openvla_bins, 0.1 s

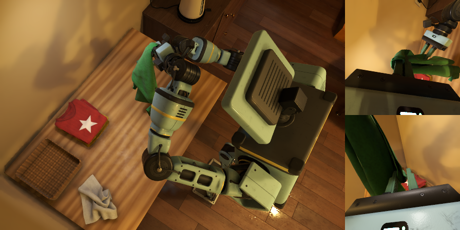R -133 -215 1190, -85 48 -23, -53 -80 27, 22. L -66 -239 1003, -51 -52 69, 35 60 72, 3. Base. Camera 1412, 10 -37 -92

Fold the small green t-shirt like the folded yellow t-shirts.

128 129 128 128 128 128 34 128 128 128 128 128 128 0 128 128 128
